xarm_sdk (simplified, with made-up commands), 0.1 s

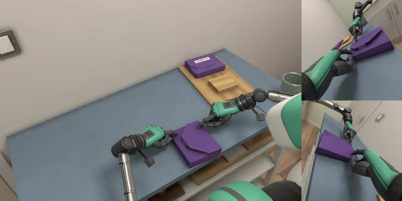R 514 -70 20, 15 34 -93, 37 85 37, 0, tips 32 78 95, 29 110 121, 5 41 64, -10 38 59, -22 37 54. L 535 144 13, 13 -38 -91, -30 86 -40, 0, tips 33 -78 94, 29 -110 121, 5 -40 64, -10 -37 59, -22 -37 54. Base. Camera -66 415 822, 70 -28 -66, -43 -90 -8
right.set_servo_cartesian([514.1, -69.6, 20.3, 158.1, -0.2, 156.5])
right.set_gripper_position(0)
right.move_thumb(32.4, 78.4, 94.7)
right.move_index(28.8, 110.3, 121.1)
right.move_middle(5.0, 40.6, 64.2)
right.move_ring(-9.8, 37.6, 58.8)
right.move_little(-22.1, 37.4, 54.3)
left.set_servo_cartesian([535.2, 144.3, 13.0, -156.2, -0.2, -160.9])
left.set_gripper_position(0)
left.move_thumb(33.1, -77.6, 94.0)
left.move_index(28.7, -110.1, 121.3)
left.move_middle(5.5, -39.8, 63.8)
left.move_ring(-9.6, -37.2, 58.9)
left.move_little(-21.7, -37.2, 54.4)
base.move(0.0, 0.0, 0.0)

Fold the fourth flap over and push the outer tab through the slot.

right.set_servo_cartesian([515.3, -70.5, 20.9, 158.3, -0.3, 156.4])
right.move_thumb(32.8, 78.0, 94.2)
right.move_index(28.1, 108.8, 122.1)
right.move_middle(5.0, 40.6, 64.1)
right.move_ring(-9.9, 37.7, 59.5)
right.move_little(-21.7, 37.5, 54.7)
left.set_servo_cartesian([535.2, 144.5, 8.4, -157.2, -0.1, -160.9])
left.move_index(27.7, -100.2, 124.3)
left.move_middle(5.4, -39.9, 63.7)
left.move_ring(-9.6, -37.3, 58.8)
left.move_little(-21.9, -38.0, 54.5)
